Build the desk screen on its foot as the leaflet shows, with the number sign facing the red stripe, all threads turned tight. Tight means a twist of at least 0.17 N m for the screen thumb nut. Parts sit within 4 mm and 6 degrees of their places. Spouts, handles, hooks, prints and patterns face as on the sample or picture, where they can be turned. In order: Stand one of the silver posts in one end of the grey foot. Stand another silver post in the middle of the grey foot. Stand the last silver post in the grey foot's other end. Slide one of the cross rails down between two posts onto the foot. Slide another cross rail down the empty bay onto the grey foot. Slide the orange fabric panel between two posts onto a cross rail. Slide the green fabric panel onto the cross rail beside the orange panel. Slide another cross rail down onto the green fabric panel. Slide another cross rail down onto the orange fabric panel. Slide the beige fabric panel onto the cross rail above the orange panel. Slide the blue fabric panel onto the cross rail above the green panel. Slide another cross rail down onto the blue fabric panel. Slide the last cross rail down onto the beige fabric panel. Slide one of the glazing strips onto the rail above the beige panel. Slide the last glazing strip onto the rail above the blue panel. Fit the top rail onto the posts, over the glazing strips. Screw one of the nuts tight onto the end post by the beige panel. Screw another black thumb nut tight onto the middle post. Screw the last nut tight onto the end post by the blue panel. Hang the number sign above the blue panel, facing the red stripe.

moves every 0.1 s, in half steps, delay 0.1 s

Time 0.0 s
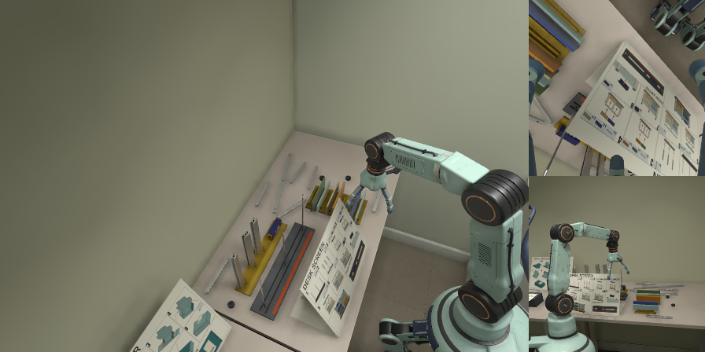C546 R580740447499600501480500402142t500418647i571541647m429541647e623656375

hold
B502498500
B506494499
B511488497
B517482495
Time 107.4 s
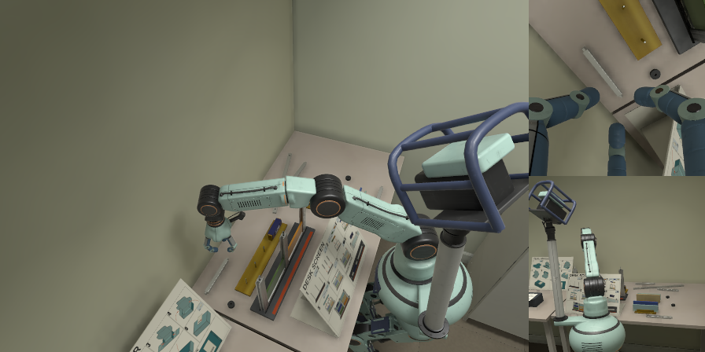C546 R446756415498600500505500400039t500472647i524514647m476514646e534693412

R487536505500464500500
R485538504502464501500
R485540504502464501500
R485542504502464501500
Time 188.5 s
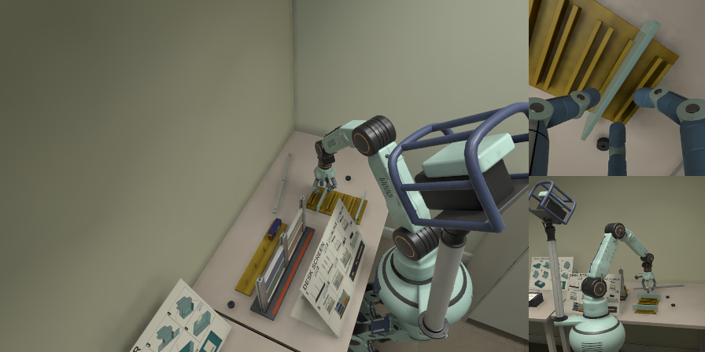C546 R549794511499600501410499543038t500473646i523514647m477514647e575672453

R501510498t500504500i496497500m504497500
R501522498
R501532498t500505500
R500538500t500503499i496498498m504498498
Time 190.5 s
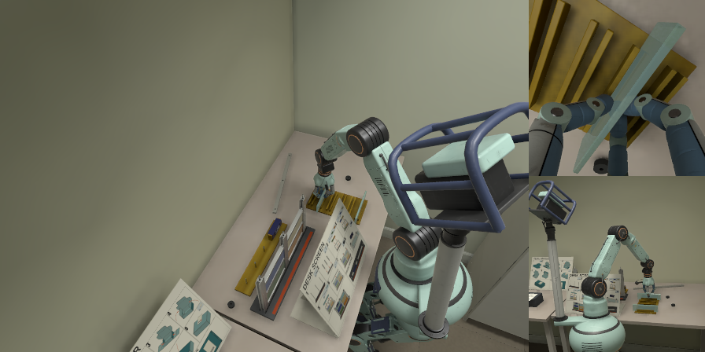C546 R549805511499600501410499543004t500488646i507506644m494506644e572677458

Rt500516491i489490492m511490492
Rm510490493
Ri490489493
R500496500m510489493
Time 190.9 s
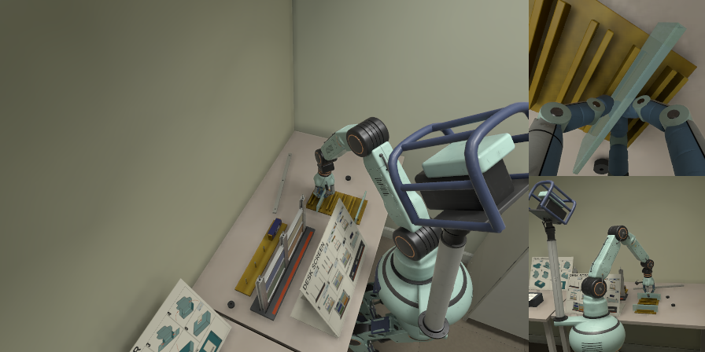C546 R549805511499600501410499543003t500488646i506506644m494506644e572677458

R500480500
R498460499
R496434492498500499500
R494412481i491488492m509488492
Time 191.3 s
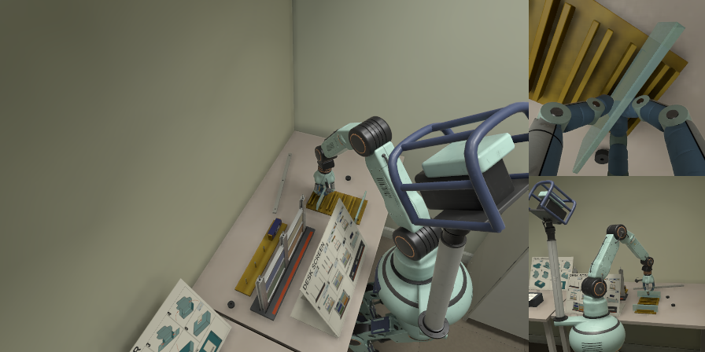C546 R549796510499600500410499543003t500488646i506506644m494506644e574673454

R488404465t500515492i486490490m513490490
R483404451
R477414439
R474418430
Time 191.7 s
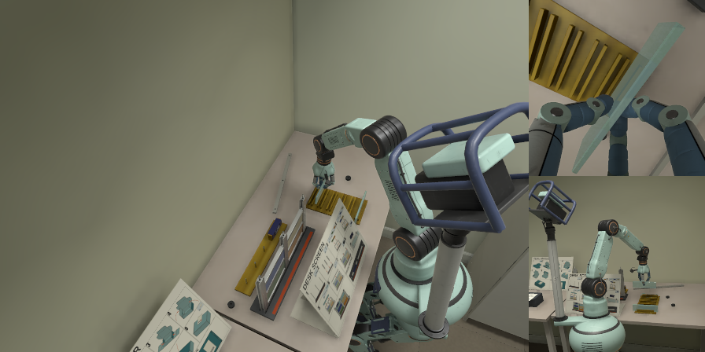C546 R545776500499600501410499543003t500488646i506506644m494505644e579662439

R473424424498500499500
R471426423
R470428422
R467428422
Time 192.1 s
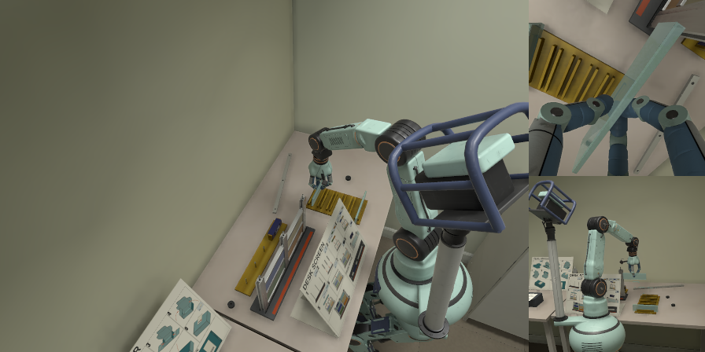C546 R539760483500600500410499543003t500488646i506506644m494505644e586656424

R463430422498500499500
R460434422
R453440422
R445446422
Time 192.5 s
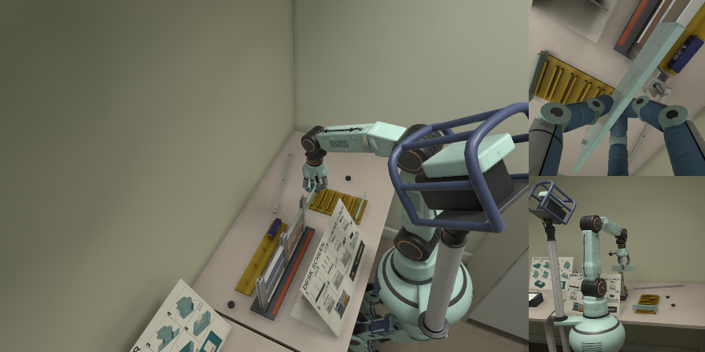C546 R532747468500600500410500543003t500488646i506506644m494505644e592653416

R434456423
R429470427
R430494433
R437518443497500500500
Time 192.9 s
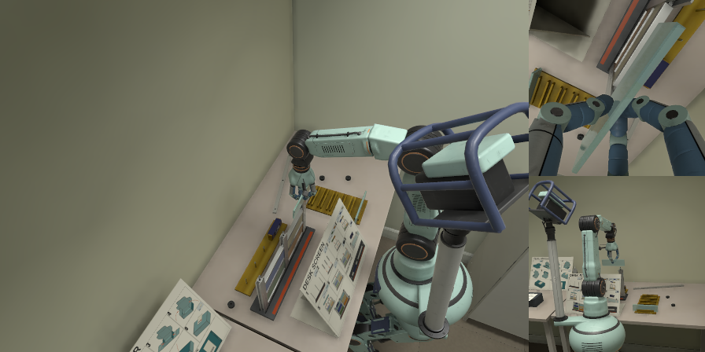C546 R516739450500600500410500543003t500488646i506506644m494505644e591653414

R461534465
R482538484
R495524497
R500510500
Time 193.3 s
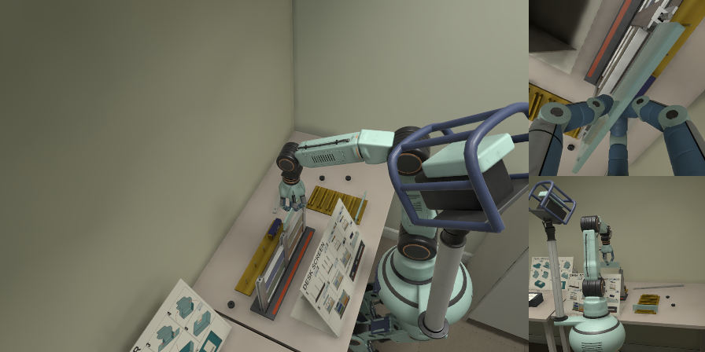C546 R511745445501600499410501543003t500488646i506506644m494505644e587655416

hold
hold
hold
R497504500500500497500
R497510500
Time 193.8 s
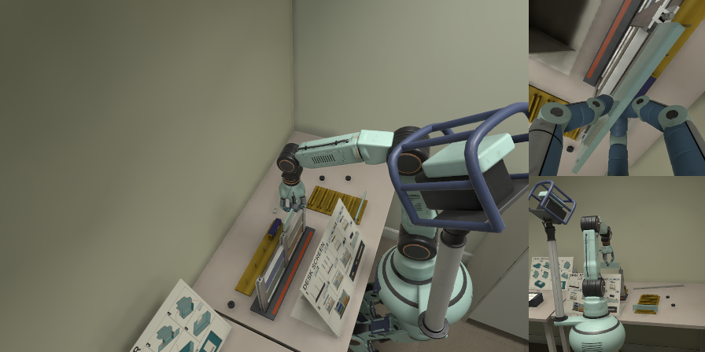C546 R511746445501600499410501543003t500488646i506506644m494505644e586655416

R497512500499500494500
R500510500
R500510500
R500510500
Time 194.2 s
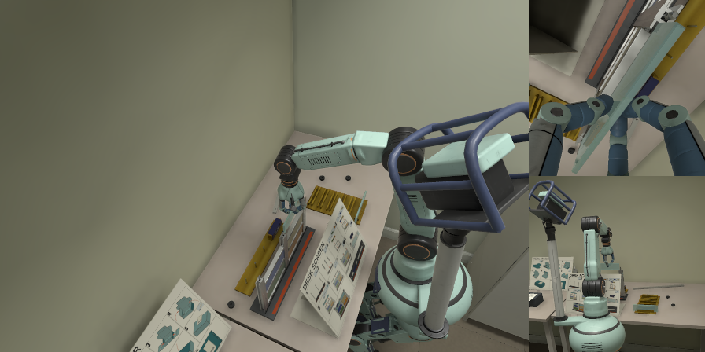C546 R511748445503600498410504543003t500488646i506506644m494505644e584656417

R500512500
R500512500
hold
hold
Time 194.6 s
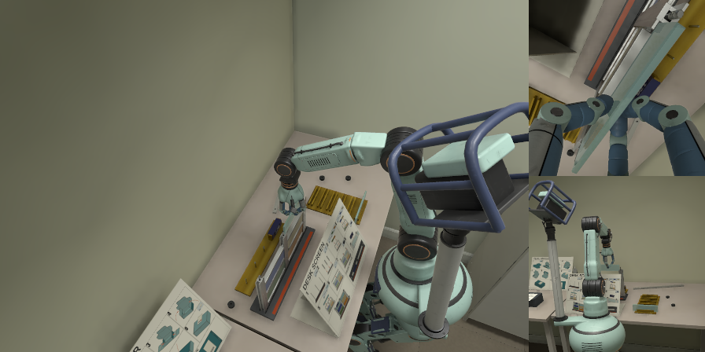C546 R511751445503600498410504543003t500488646i506506644m494505644e583656417

hold
R500514500
R500530500
R500540500
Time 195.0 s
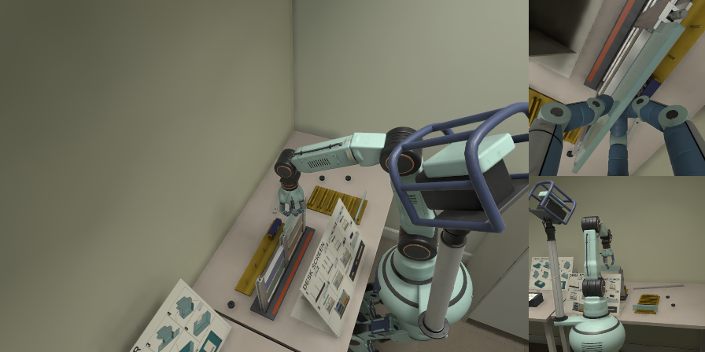C546 R511754445503600498410504543003t500488646i506506644m494505644e582656418

R500542500
R500534500
R500520500
R500510500
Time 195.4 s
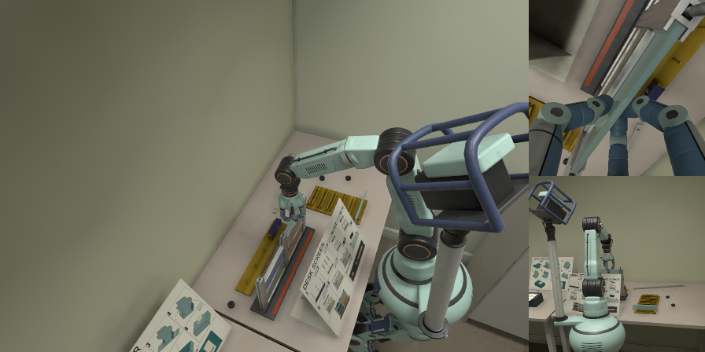C546 R511761445504600498410504543003t500488646i506506644m494505644e579657418

hold
hold
Rt500512494i491492493m510492493
Rt500504498i497497498m503497498
Rt500499500i501501500m499501500
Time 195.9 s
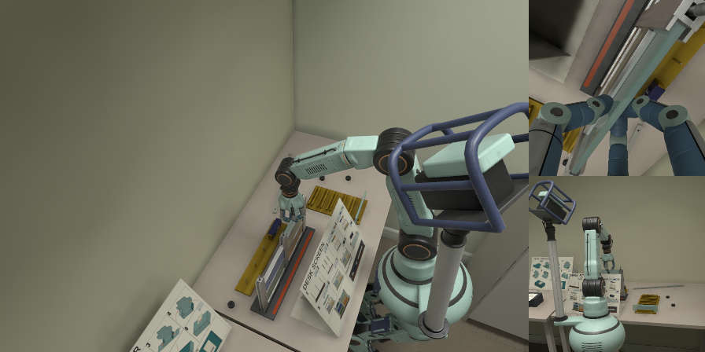C546 R511761446503600498410504543003t500487646i506506644m494506644e579658419

Rt500497500i503502500m497502500
Rt500495500i504502500m496502500
Rt500492500i510504502m491504502
Rm491504502
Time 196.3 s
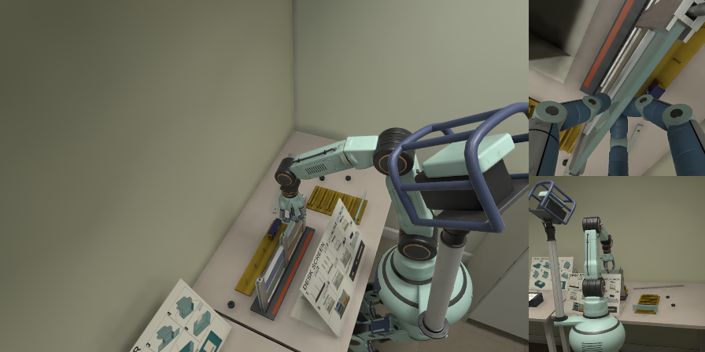C546 R511761446503600498410504543014t500482646i511508644m489508644e579658419

Rt500497500i507503502m493503502
Ri504501501m496501501
R500498500
R500496500
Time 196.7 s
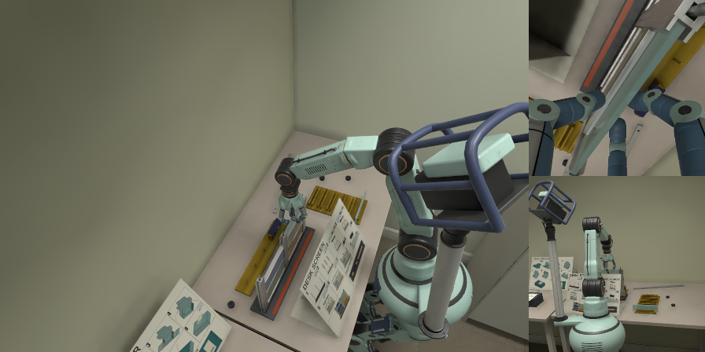C546 R511761446503600498410504543025t500479646i518511646m483511646e579658419

R500480500
R503462502
R512440511
R525428523
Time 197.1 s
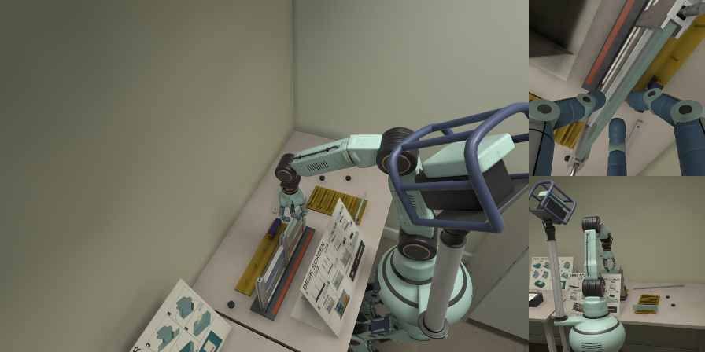C546 R512753446503600498410504543026t500479646i518510646m483510646e583656417

R550438543
R572460561500500500500
R584484565
R589500564502500501500m499500500
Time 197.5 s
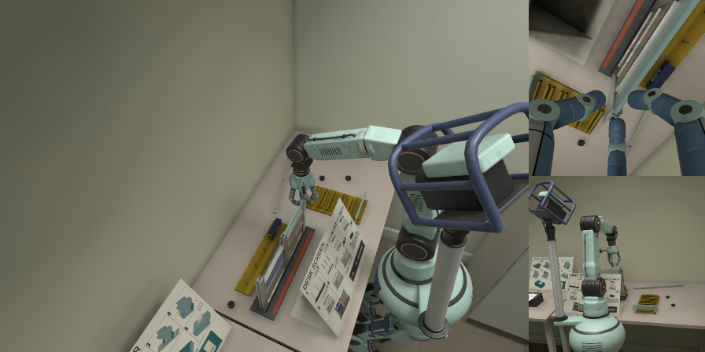C546 R526744458502600498410503543026t500479646i518510646m483510646e593653415

R593514559
R595524556
R596532554
R593536552
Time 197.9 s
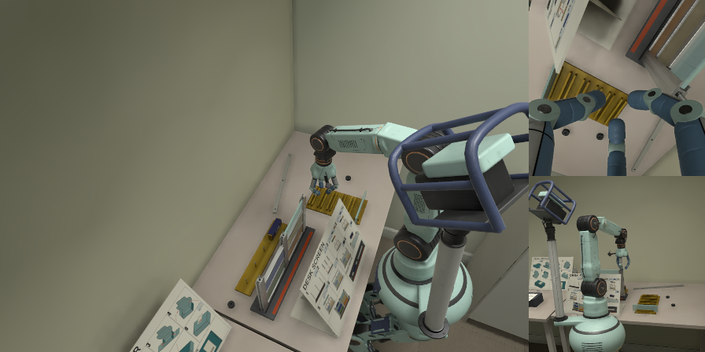C546 R546748470501600499410502543026t500479646i518510646m482511646e597652411

R593542549
R594544547
R592548546
R589552544
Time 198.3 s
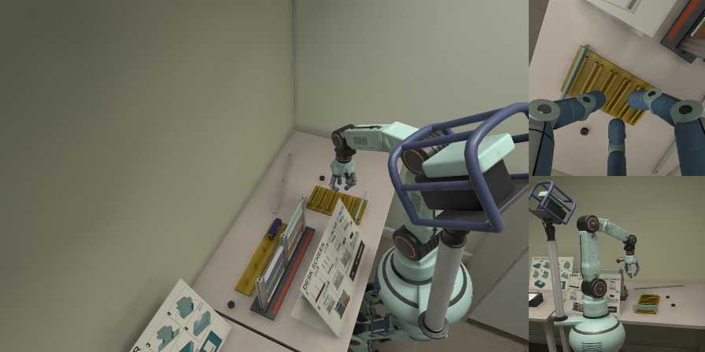C546 R566757480501600499410502543026t500479646i518510646m482511646e596652413

R584560540
R578570539502500501500
R566580532
R555588527
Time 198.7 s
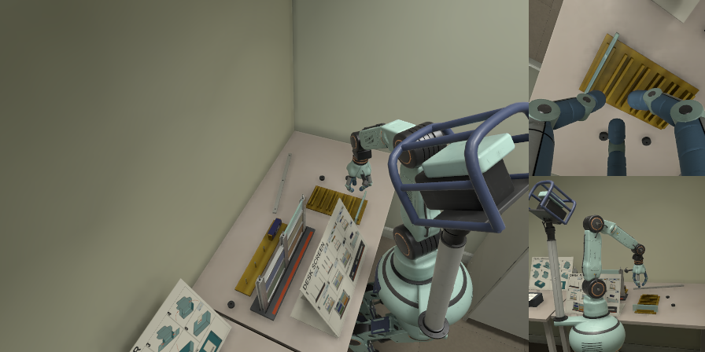C546 R583772489500600499410501544026t500479646i518510646m482511646e593654424

R536592518503500500500
R525592510
R512576504503500502500
R504552501
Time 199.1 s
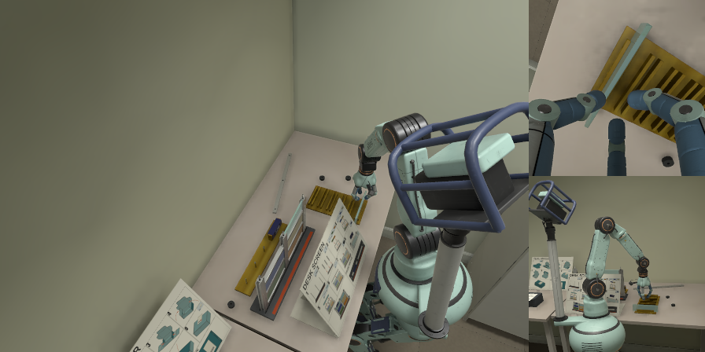C546 R589790492500600500410499544026t500479646i518510646m482511646e591659439

R501526498
R500508500
hold
hold
R500514500
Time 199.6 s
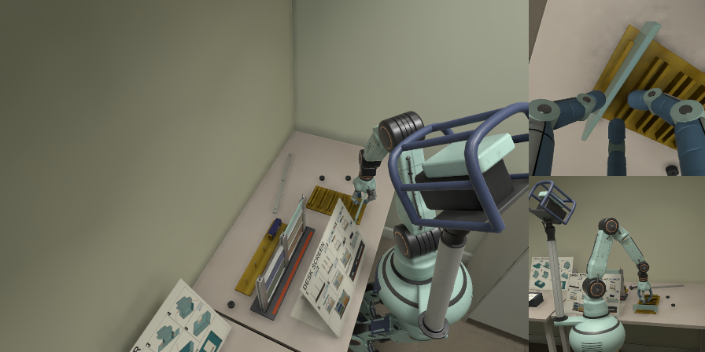C546 R589794491499600501410499544026t500479646i518510646m482511646e590660442

R500528500
R500536500
R500538500
R500534500
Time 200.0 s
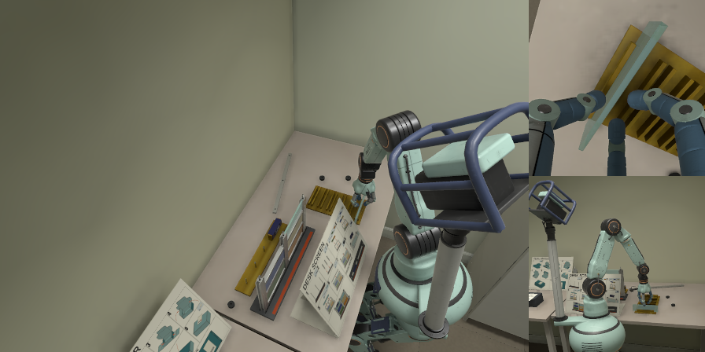C546 R589799491499600501410499544026t500479646i518510646m482511646e589662446

R500528500
R498518499
hold
hold
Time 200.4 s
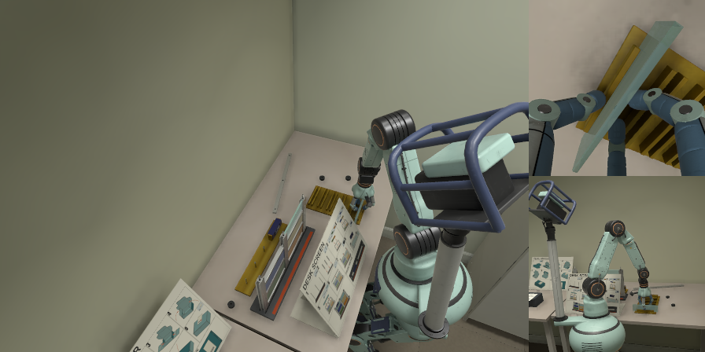C546 R589805492500600501410499544026t500479646i518510646m482511646e588665452

hold
Rt500510500i492495500m509495500
Rt500503499i496498499m504498499
Rt500503500i497498500m502499500
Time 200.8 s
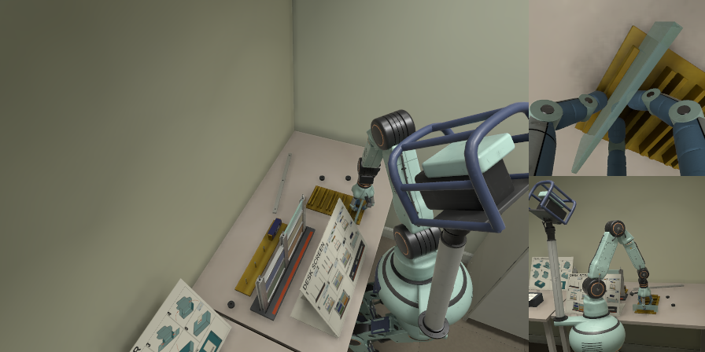C546 R589805491499600501410499544016t500484646i514508646m486508646e587665452

Rt500504500i496498500m504498500
Rt500503501i497498501m502499501
Rt500504500i496498500m503498500
Rt500503499i496498498m503498498
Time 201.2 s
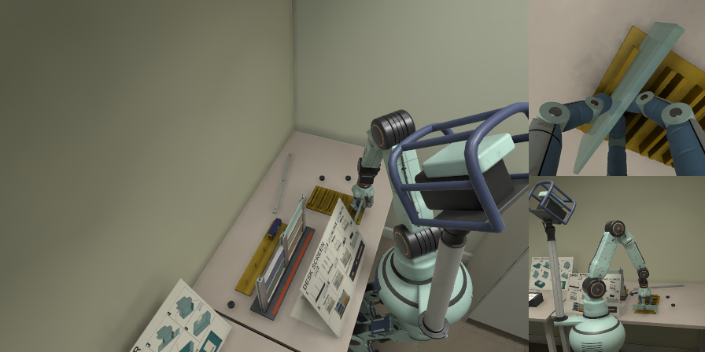C546 R589805491499600501410499544012t500486647i512507647m488507647e587665452

Rt500509495i489493493m511494493
Rt500514492i483489488m517490489
Rt500515491i483489488m516490489
Rt500515492m513490491
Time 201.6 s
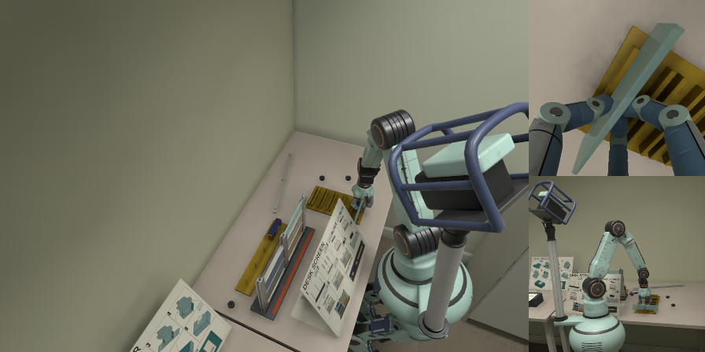C546 R589805491500600501410499544003t500488646i506506644m494506643e587665452

Rm513490491
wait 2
R500482500
R502460501
R502432501
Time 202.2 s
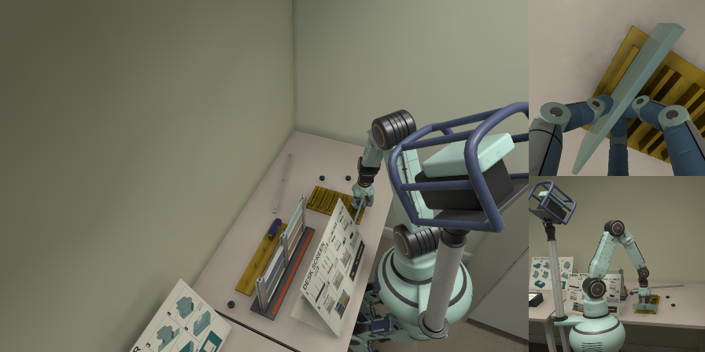C546 R589801492499600501410499544003t500488646i506506644m494506643e589663448

R500410500
R500398500
R500394500
R499392502
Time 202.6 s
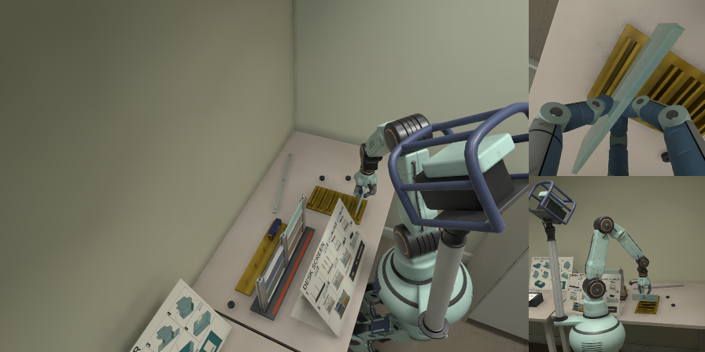C546 R589780491499600502410499544003t500488646i506506644m494506643e593656430

R497392500
R492392497
R483394490498500499500
R465402480
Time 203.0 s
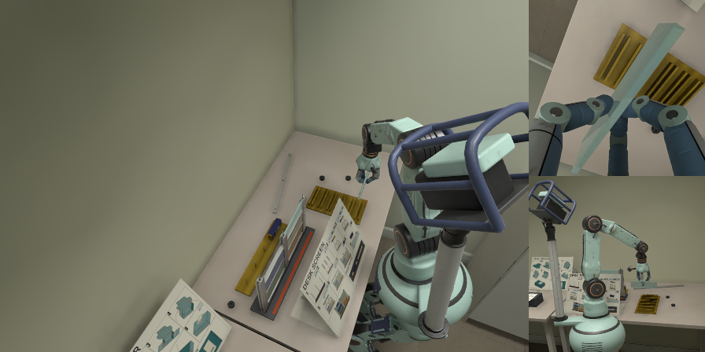C546 R587756490499600501410499544003t500488646i506506644m494506643e596652414

R448414470
R433430460
R421448453
R412466447498500499500
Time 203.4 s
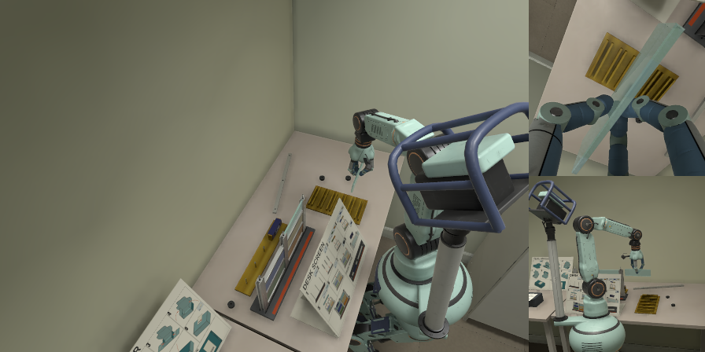C546 R573740482500600501410499544003t500488646i506506644m494506643e600652403

R409480445
R406488443
R405490440
R408492436
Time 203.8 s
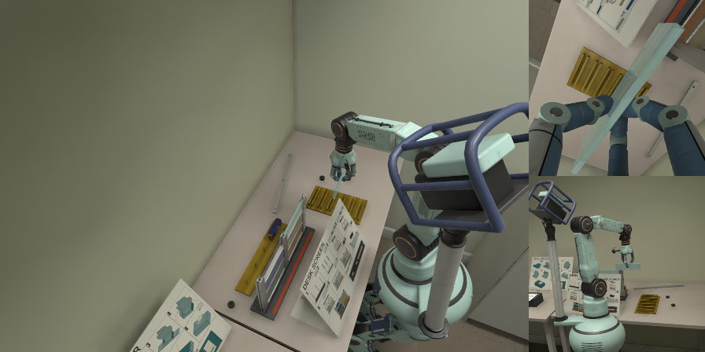C546 R554737469501600501410501544003t500488646i506506644m494506643e604651403

R411494436
R413496433
R414496428
R418498426
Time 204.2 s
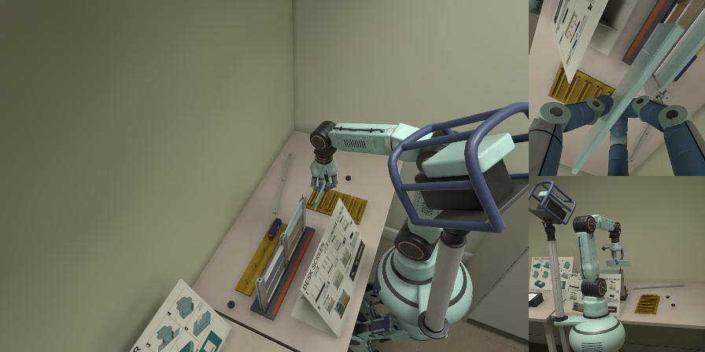C546 R535735455501600501410501544003t500488646i506506644m494506643e604651407

R417498423
R421500421
R423502418497500500500
R426504415
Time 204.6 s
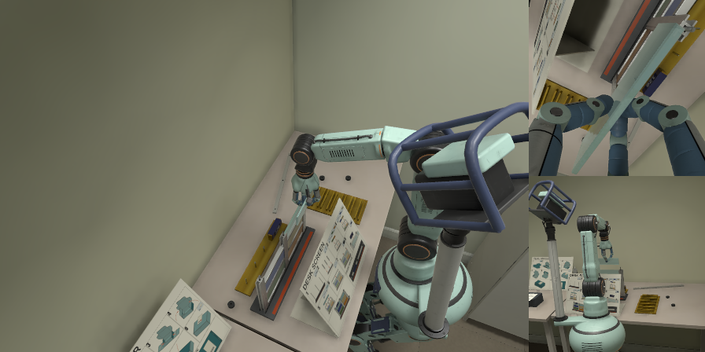C546 R520734441501600501410501544003t500488646i506506644m494506643e600652411

R427504413
R428504414
R430506413
R431510414
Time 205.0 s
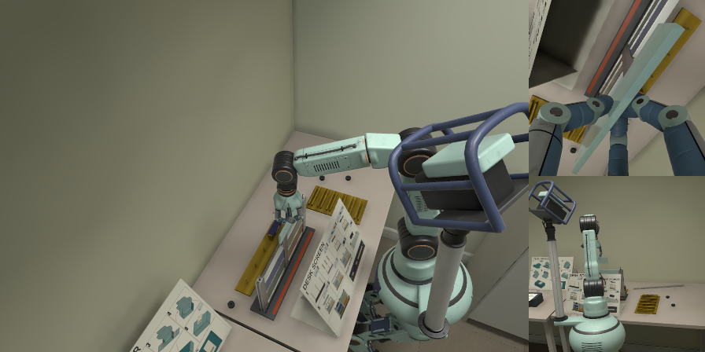C546 R503734420501600500410501544003t500488646i506506644m494506643e586655413

R435516419
R445530429
R456544441497500500500
R472550463
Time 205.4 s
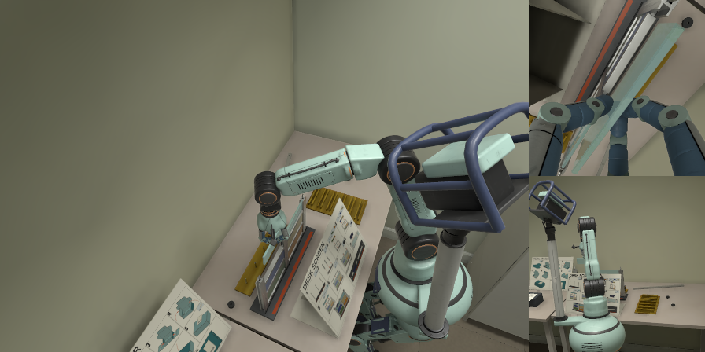C546 R491740405502600499410502544003t500488646i506506644m494506643e574659410

R486544485
R497524498
R500508500
hold
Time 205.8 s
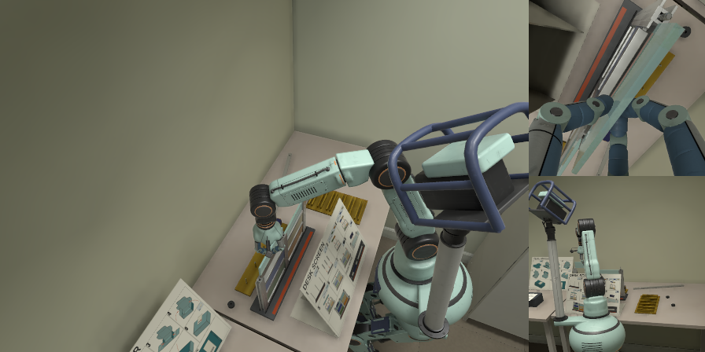C546 R490746403501600499410502544003t500488646i506506644m494506643e571660410

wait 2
R500504500498500499500
R500510500
R500512500500498497500
R500512500
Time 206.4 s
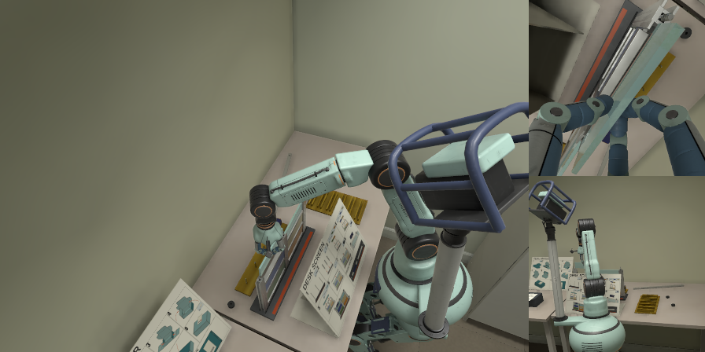C546 R490747403502600498410503544003t500488646i506506644m494506643e571661410

R500512500
R500512500
R500510500
R500510500
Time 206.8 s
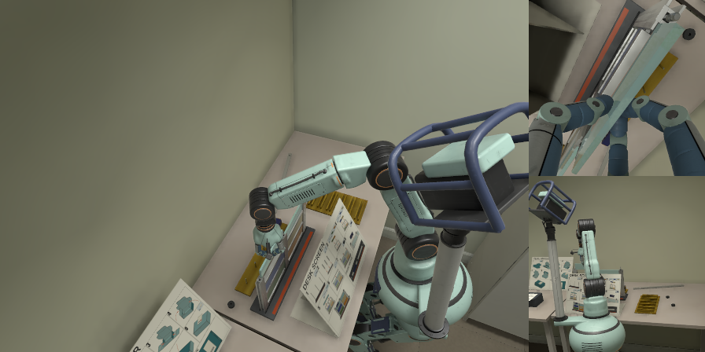C546 R490749403503600498410503543003t500488646i506506644m494506643e570661410

hold
hold
hold
R500514500
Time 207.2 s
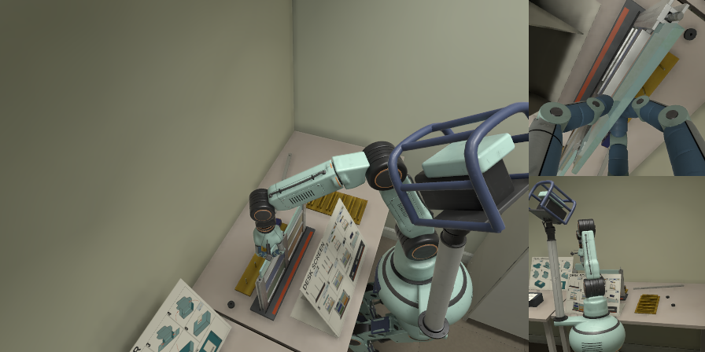C546 R490751403503600498410503543003t500488646i506506644m494506643e569661410

R500530500
R500540500
R499542502498500499500
R502534501
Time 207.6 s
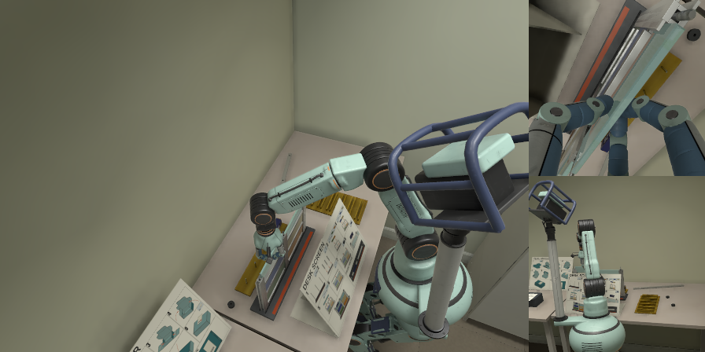C546 R490757403503600498410504543003t500488646i506506644m494506643e567663410

R500522500
R500508500
hold
hold
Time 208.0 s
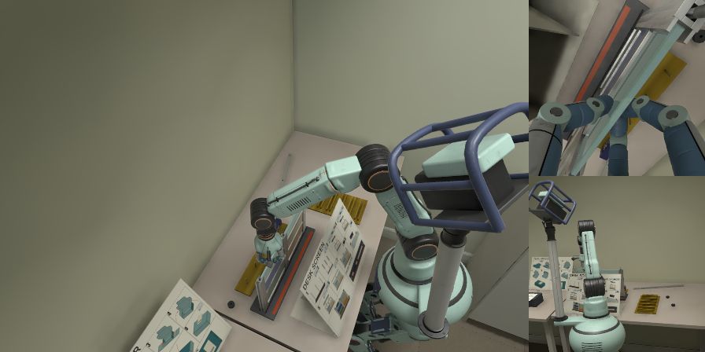C546 R490761403503600497410504543003t500488646i506506644m494506643e566663410

Ri487490490m512491491
Rt500503500i496496498m503496499
Rt500478507i521510508m481509507
Rt500452506i546524508m450527508
Rt500437500i554530505m442532504
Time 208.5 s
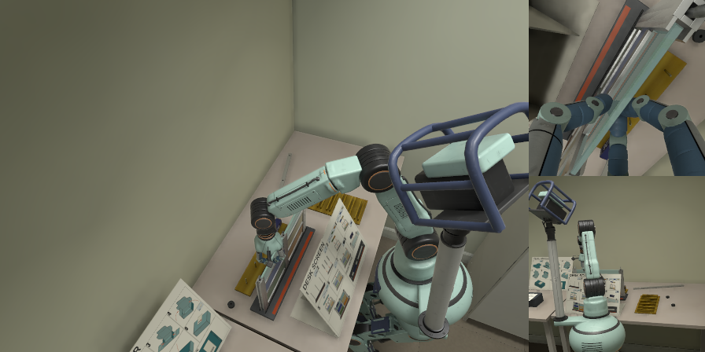C546 R490761403503600497410504543021t500477650i514509648m487509647e566663410

Rt500456496i546526496m457524498
Rt500475494i529517493m473515493
Rt500489496
hold
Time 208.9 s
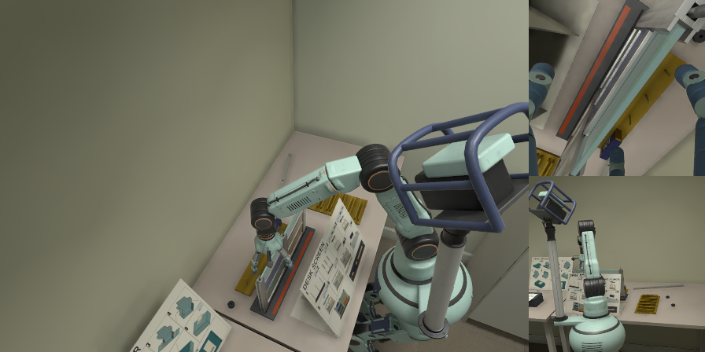C546 R490761403503600497410504543138t500422648i567539648m434538648e566663410

Ri502501499
Rt500498500
R500496500t500506501i495497500m505497500
R500482500t500514500i490494500m511494500
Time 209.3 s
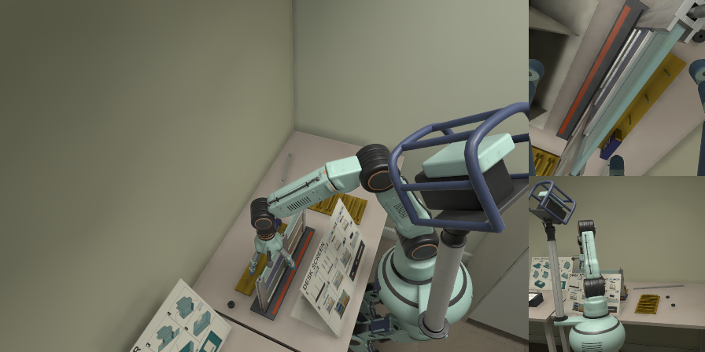C546 R490761403504600497410504543142t500417647i571541647m429541647e566663410

R500462503t500512500i490494500m510494500
R501436513t500509499i491495499m509495499
R499422529t500506500i491495500m510495500
R497446562t500505500i491495500m510494500
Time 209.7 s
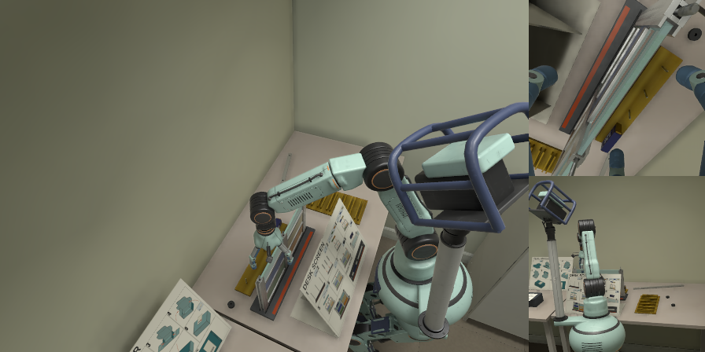C546 R490751405503600497410504543119t500432647i558534647m442534647e570661411

R497482594t500505500i490494500m511494500
R495506610t500506500i490494500m510494500
R495518610t500508500i490494500m510494500
R496522608t500508500i490494500m510494499
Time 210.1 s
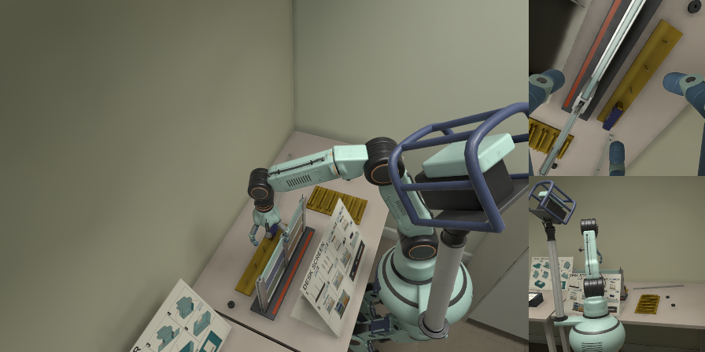C546 R489747425503600497410504543096t500439647i547527647m454527647e569662416

R498522609t500509500i490494496m510494495
R499524608t500508500i490494492m510494491
R500528606t500509499i489494487m511493487
R504532608502498501500t500510497i491495489m508495490
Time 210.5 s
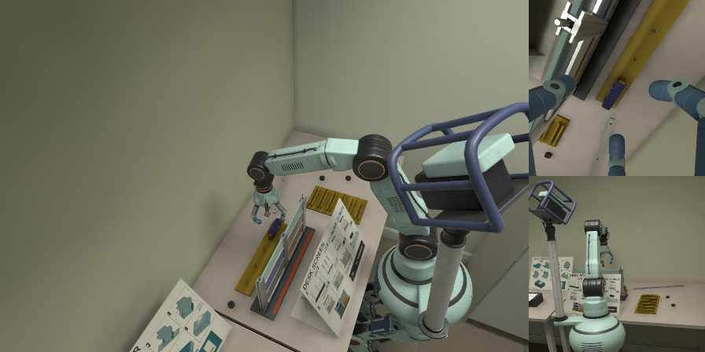C546 R489752449503600497410504543069t500450647i534519642m467519640e564666424

R506534605t500512492i496498494m503498494
R507534603502498501500t500512489i497498497m502499498
R507538603503496500500t500512489i499499499m501500500
R508540602503496500500t500508498i496498498m505497499
